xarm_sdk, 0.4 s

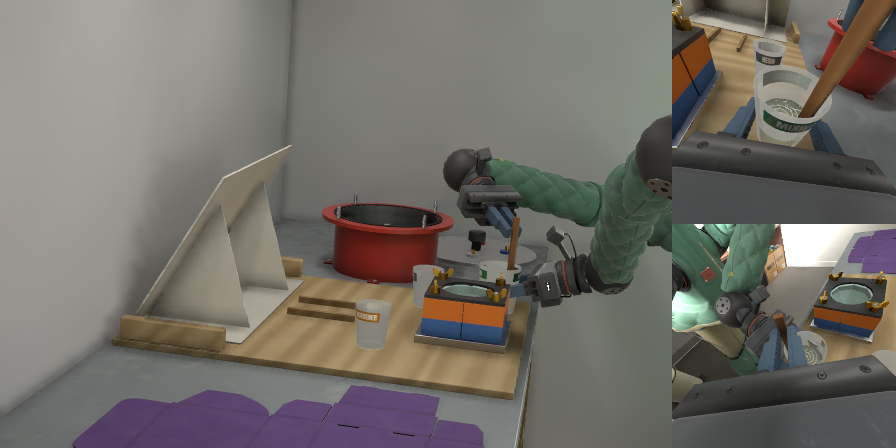R 574 -471 159, -17 91 -37, 98 19 1, 11. L 600 -449 50, 82 -47 -32, -50 -86 -1, 67. Base. Camera 1300 1447 576, -20 -96 -21, -98 19 7
right.set_servo_cartesian([574.2, -471.0, 159.1, 178.5, -68.2, 102.5])
right.set_gripper_position(84)
left.set_servo_cartesian([599.6, -448.9, 50.4, -178.8, -71.1, -31.2])
left.set_gripper_position(521)
base.move(0.0, 0.0, 0.0)

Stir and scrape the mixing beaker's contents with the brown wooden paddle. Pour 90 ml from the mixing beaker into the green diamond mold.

right.set_servo_cartesian([621.6, -450.8, 157.5, 179.5, -68.0, 101.6])
right.set_gripper_position(1)
left.set_servo_cartesian([601.1, -448.9, 50.5, -179.3, -71.2, -30.7])
left.set_gripper_position(495)
base.move(0.0, -0.1, 0.0)
